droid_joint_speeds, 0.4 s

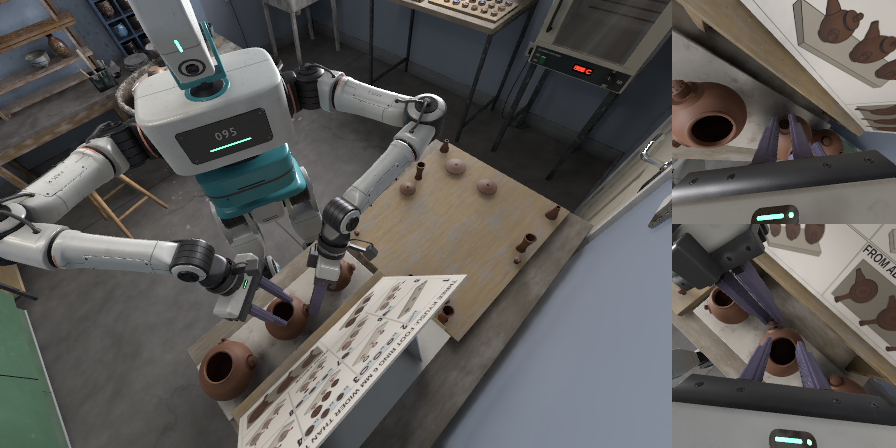R joints 110 29 -114 103 -82 48 14, 499 -23 141, 23 36 -90, 84 -54 0, 45. L joints 91 42 -100 108 -99 49 134, 504 49 108, 29 -46 -84, 83 -31 46, 19. Torso joints 368. Base. Camera 766 70 836, -53 13 -84, 37 93 -9

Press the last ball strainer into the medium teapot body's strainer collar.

[-0.01, -0.01, 0.00, -0.01, -0.01, -0.01, 0.00, 0.65, -0.03, -0.07, -0.01, -0.02, -0.07, -0.01, 0.08, 1.00, -0.001, 0.000, 0.000, 0.000]
